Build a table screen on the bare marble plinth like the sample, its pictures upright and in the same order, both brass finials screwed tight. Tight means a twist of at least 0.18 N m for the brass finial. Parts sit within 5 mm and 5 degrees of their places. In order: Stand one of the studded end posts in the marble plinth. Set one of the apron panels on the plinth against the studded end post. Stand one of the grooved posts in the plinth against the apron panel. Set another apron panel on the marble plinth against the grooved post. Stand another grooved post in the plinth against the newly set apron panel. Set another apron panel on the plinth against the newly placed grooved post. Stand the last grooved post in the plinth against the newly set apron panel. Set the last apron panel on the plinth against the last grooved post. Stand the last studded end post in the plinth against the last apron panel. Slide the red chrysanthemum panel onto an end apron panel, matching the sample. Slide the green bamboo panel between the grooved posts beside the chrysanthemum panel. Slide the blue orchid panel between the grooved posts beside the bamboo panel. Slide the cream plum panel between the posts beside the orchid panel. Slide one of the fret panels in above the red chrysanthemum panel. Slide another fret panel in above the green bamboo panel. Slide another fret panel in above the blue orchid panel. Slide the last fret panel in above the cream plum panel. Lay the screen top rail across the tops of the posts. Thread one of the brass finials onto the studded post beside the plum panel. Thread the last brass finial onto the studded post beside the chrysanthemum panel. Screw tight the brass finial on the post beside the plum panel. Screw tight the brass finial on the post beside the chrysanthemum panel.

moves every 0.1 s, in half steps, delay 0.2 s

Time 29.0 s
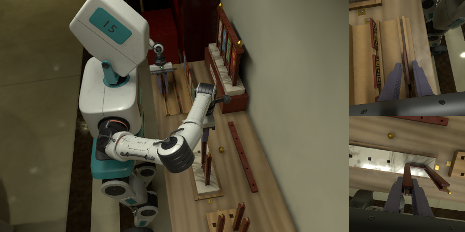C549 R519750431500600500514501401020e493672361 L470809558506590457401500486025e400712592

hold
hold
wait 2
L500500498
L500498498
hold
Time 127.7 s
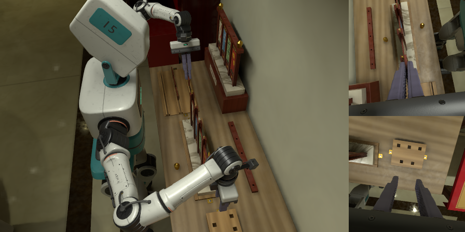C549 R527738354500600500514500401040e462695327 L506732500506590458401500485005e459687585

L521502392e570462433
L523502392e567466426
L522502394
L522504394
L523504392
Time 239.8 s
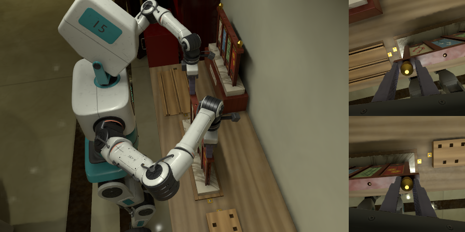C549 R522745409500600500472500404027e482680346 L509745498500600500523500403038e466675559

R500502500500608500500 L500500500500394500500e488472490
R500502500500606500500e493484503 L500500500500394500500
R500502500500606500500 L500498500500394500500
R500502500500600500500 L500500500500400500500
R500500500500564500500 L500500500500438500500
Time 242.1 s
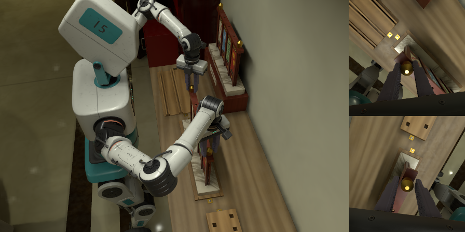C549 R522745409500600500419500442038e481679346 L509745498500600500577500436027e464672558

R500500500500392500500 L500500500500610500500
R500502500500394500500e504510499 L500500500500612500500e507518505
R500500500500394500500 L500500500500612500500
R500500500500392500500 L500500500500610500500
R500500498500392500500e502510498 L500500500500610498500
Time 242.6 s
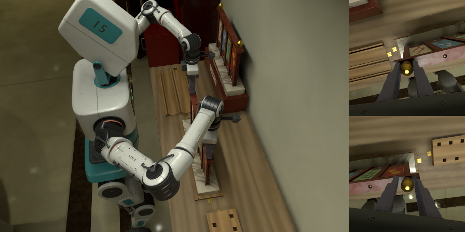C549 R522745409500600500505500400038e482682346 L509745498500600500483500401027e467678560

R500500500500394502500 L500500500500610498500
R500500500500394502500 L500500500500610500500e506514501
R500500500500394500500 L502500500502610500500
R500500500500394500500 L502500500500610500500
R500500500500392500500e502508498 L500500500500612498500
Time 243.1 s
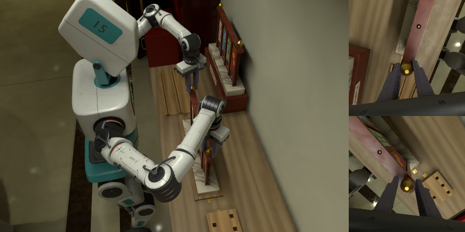C549 R522745409500600500587500451038e483685345 L509745498500600500407500464027e469683561

R500500500500392500500 L500500500500612498500
R500500500500392500500 L500500500500610498500
R500500500500394502500e502506500 L500500500500610500500e504512501
R500500500500394502500 L502500500500610500500
R500500500500392500500 L500500500500610500500
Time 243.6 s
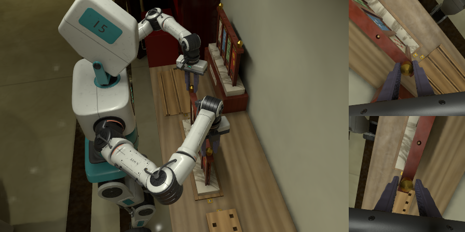C549 R522745409500600500588500548038e484687345 L509745498500600500421500562027e470688561

R500500500500392500500e502506498 L500500500500612500500
R500500500500394500500 L500500500500612500500
R500502500500394500500 L498500500500604500500
R500500500500394500500 L498500500500566500500
R500500500500400500500e502506500 L500502500500526500500
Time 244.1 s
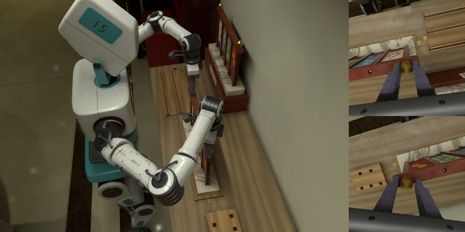C549 R522745409500600500507500600038e485690345 L509745498500600500511500599027e472693561

R500500500500438500500
R500500500500478500500
hold
hold
R500500500500500500491
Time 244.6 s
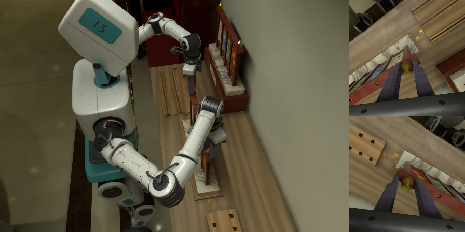C549 R522745409500600500451500587038e485691345 L509745498500600500531500595027e472693561

hold
hold
R500500500500500500491
hold
hold
R500500500500508500500 L500502500500506500500
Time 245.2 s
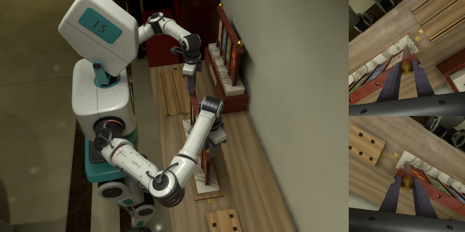C549 R522745409500600500451500587027e485691345 L509745498500600500531500595027e472693561

R500500500500546500491 L500502500500530500500
R500500500500588500500e498490502 L500502500500552500500
R500500500500606500500 L500502500500542500500
R500500500500610500500
R500500500500610502500e498490502
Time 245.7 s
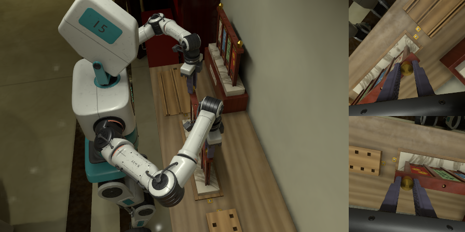C549 R522745409500600500493500600027e485690345 L509745498500600500552500586027e472694561

R502500502500610502500
R500500502500610500500
R500500500500610500500e496488501
R500500502500610500500
R500500502500610500500
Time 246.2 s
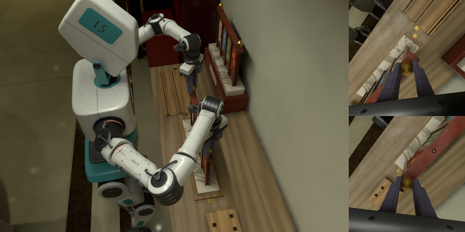C549 R522745409500600500587500549027e484687345 L509745498500600500554500584027e472694561

R500500502500610500500
R502500502500610500500e496486501
R502500502500610500500
R500500502500610500500
R500500502500610498500
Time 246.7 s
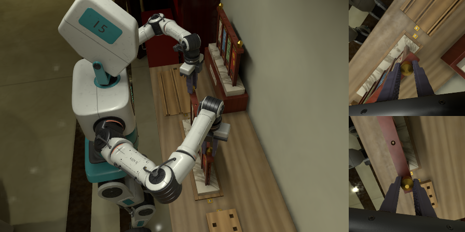C549 R522745409500600500587500450027e483684345 L509745498500600500554500584027e472694561

R502500500500612498500e494486501
R502500500500612500500
R502500498500610500500
R504500499500612498500e494488501
R505500497500612498500
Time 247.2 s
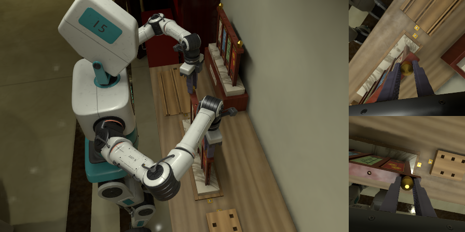C549 R522745409499600500502500400027e482681346 L509745498500600499555500584027e472694561

R505500497500612498500
R505500497500612500500e493486503
R503502496500614500500 Le498494502
R500502498498606500500
R500500500498566500500
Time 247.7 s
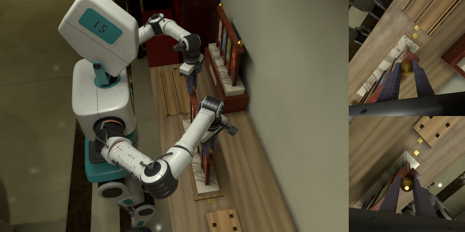C549 R522745409500600501415500447027e481678346 L509745498500600500555500584027e472694561

R500500500500526500500
hold
hold
L500502502500500500517
hold
hold
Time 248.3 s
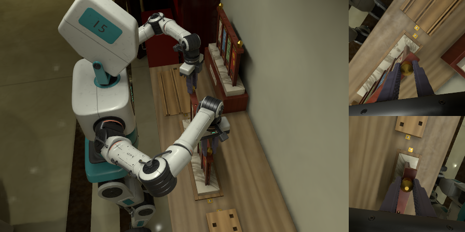C549 R522745409500600500403500474027e480677346 L509745498500600500555500584027e472693561

hold
R500500500500506500500 L500496500
R500500500500530500500 L500486500
R500500500500552500500 L500474500
R500500500500540500500 L500452502
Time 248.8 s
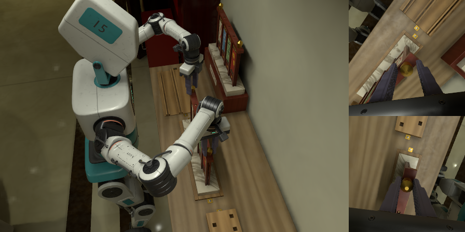C549 R522745409500600500402500478027e480677347 L509745498500600500555500584044e472693562

L494436511e486456500
L479444539e463454526
L464460569e449476550
L458474578e448498556
L462482569e451504548
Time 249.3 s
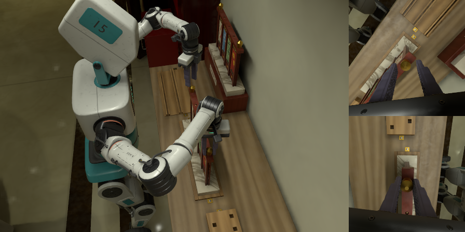C549 R522745409500600500400500499027e480676347 L507733502501600500555500584044e468686563

R500500500500502500500 L473490548
L485494530
L494498513
L497500504
hold
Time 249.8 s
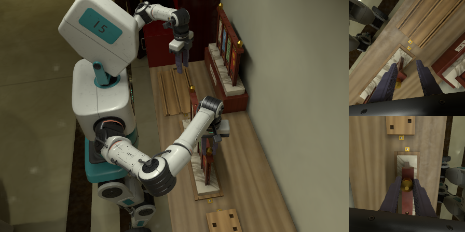C549 R522745409500600500400500500027e480676347 L499728518501600499555500584044e456686575

hold
R500500500500502500517
hold
hold
hold
hold
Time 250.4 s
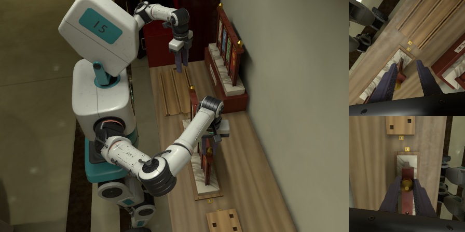C549 R522745409500600500400500500043e480676347 L499728518500600500555500584044e456686575

R500490500
R500476500
R501452496e491480505
R498436487e484478499
R491442456e472498477
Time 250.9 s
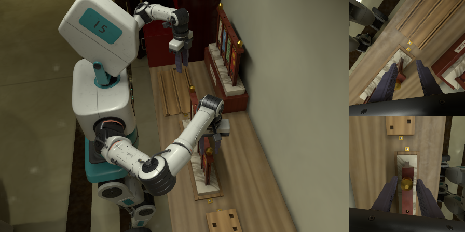C549 R522741409500600500400500501044e479674347 L499728518500600500555500584044e456686575

R485460424e459522454
R484476414e457532452
R485484422
R489490445
R496494467
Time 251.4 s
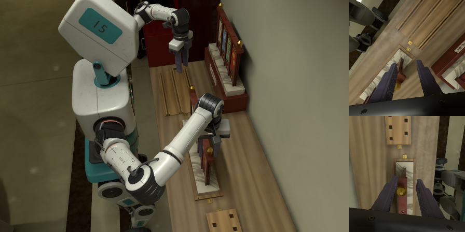C549 R519730395500600501400500501044e471677339 L499728518500600500555500584044e456686575

R498498486
hold
hold
hold
hold
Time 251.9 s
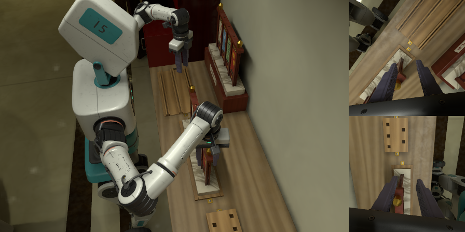C549 R518728387500600500400500501044e467681335 L499728518500600500555500584044e456686575

hold
hold
hold
hold
hold
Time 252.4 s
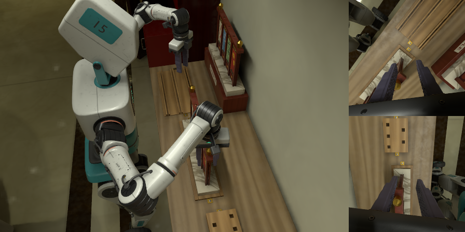C549 R518728387500600500400500501044e467681335 L499728518500600500555500584044e456686575

hold
hold
hold
hold
hold
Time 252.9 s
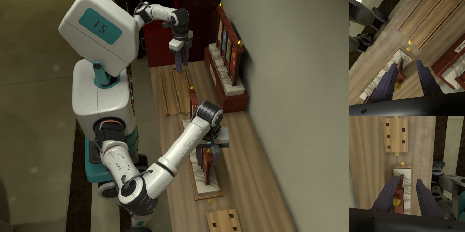C549 R518728387500600500400500501044e467681335 L499728518500600500555500584044e456686575

done
